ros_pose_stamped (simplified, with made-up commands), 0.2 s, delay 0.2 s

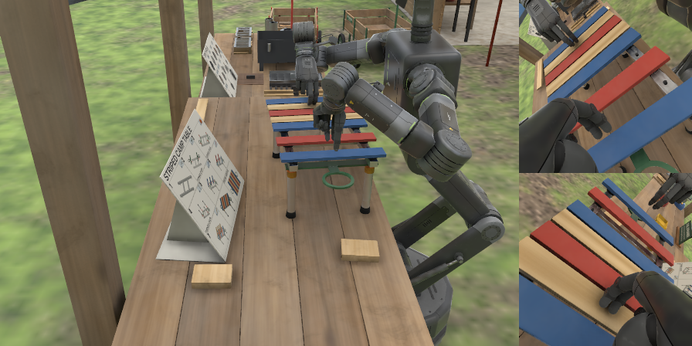R 342 -54 1031, 1 -7 -100, -9 99 -7, 55, tips 15 10 124, 23 80 124, 6 81 124, -10 41 65, -21 39 60. L 313 351 1067, 0 10 -99, -9 99 10, 58, tips 15 -10 124, 24 -83 125, 6 -84 125, -10 -40 66, -22 -39 60. Base. Camera 507 1628 1717, 1 -86 -51, -100 0 -1
right_pose: {position: {x: 0.3417, y: -0.0545, z: 1.0305}, orientation: {x: -0.044, y: 0.998, z: -0.033, w: 0.003}}
right_gripper: {position: 0.0553}
right_thumb: {thumb_x: 0.0150, thumb_y: 0.0101, thumb_z: 0.1242}
right_index: {index_x: 0.0234, index_y: 0.0803, index_z: 0.1243}
right_middle: {middle_x: 0.0060, middle_y: 0.0805, middle_z: 0.1243}
right_ring: {ring_x: -0.0096, ring_y: 0.0407, ring_z: 0.0654}
right_little: {little_x: -0.0215, little_y: 0.0388, little_z: 0.0596}
left_pose: {position: {x: 0.3126, y: 0.3506, z: 1.0673}, orientation: {x: -0.043, y: 0.998, z: 0.051, w: 0.000}}
left_gripper: {position: 0.0584}
left_thumb: {thumb_x: 0.0148, thumb_y: -0.0102, thumb_z: 0.1244}
left_index: {index_x: 0.0239, index_y: -0.0835, index_z: 0.1251}
left_middle: {middle_x: 0.0064, middle_y: -0.0836, middle_z: 0.1253}
left_ring: {ring_x: -0.0102, ring_y: -0.0400, ring_z: 0.0659}
left_little: {little_x: -0.0217, little_y: -0.0388, little_z: 0.0597}
base: {forward: 0.0000, left: 0.0000, turn_left: 0.000}

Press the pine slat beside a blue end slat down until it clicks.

right_pose: {position: {x: 0.3416, y: -0.0701, z: 1.0440}, orientation: {x: -0.046, y: 0.997, z: -0.055, w: 0.002}}
right_gripper: {position: 0.0613}
right_thumb: {thumb_x: 0.0151, thumb_y: 0.0102, thumb_z: 0.1242}
right_index: {index_x: 0.0245, index_y: 0.0870, index_z: 0.1260}
right_middle: {middle_x: 0.0070, middle_y: 0.0860, middle_z: 0.1262}
right_ring: {ring_x: -0.0097, ring_y: 0.0408, ring_z: 0.0650}
right_little: {little_x: -0.0207, little_y: 0.0394, little_z: 0.0598}
left_pose: {position: {x: 0.3148, y: 0.3510, z: 1.0670}, orientation: {x: -0.043, y: 0.998, z: 0.051, w: 0.000}}
left_gripper: {position: 0.0588}
left_thumb: {thumb_x: 0.0147, thumb_y: -0.0103, thumb_z: 0.1244}
left_index: {index_x: 0.0239, index_y: -0.0836, index_z: 0.1250}
left_middle: {middle_x: 0.0064, middle_y: -0.0837, middle_z: 0.1251}
left_ring: {ring_x: -0.0103, ring_y: -0.0400, ring_z: 0.0658}
left_little: {little_x: -0.0215, little_y: -0.0388, little_z: 0.0598}
